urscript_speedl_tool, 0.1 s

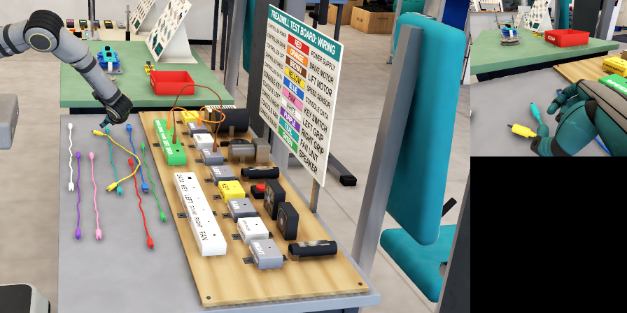R -367 696 1885, -61 71 36, 51 0 86, 10, tips 14 23 90, 14 56 92, 5 36 63. Base. Camera 1542, 3 38 92, 100 -7 0

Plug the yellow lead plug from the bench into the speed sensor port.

speedl(in_tool([0.012, 0.006, 0.129, 0.32, 0.00, -0.32]), a=5)
rq_move(222)
set_thumb([0.000, 0.000, 0.000])
set_index([0.000, 0.000, 0.000])
set_middle([0.000, 0.000, 0.000])
set_base([0.000, 0.000, 0.00])
